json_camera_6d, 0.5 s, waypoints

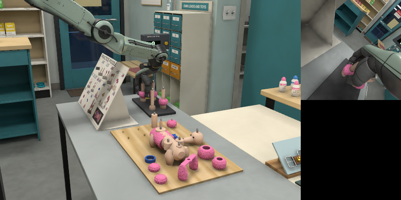R -40 -39 1657, -1 95 31, -55 -26 79, 35, tips 19 26 149, 31 81 150, 8 81 149, -14 52 67. Camera 1327, 0 -95 -32
{"arm": {"position": [-0.040, -0.039, 1.657], "rotation": [-0.837, 0.163, -0.523, -0.548, -0.261, 0.795], "gripper": 0.035, "thumb": [0.019, 0.026, 0.149], "index": [0.031, 0.081, 0.150], "middle": [0.008, 0.081, 0.149], "ring": [-0.014, 0.052, 0.067]}}

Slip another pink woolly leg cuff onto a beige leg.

{"arm": {"position": [-0.040, -0.033, 1.659], "rotation": [-0.837, 0.166, -0.522, -0.548, -0.261, 0.795], "gripper": 0.037, "thumb": [0.019, 0.025, 0.149], "index": [0.031, 0.082, 0.150], "middle": [0.008, 0.082, 0.149], "ring": [-0.014, 0.052, 0.067]}}
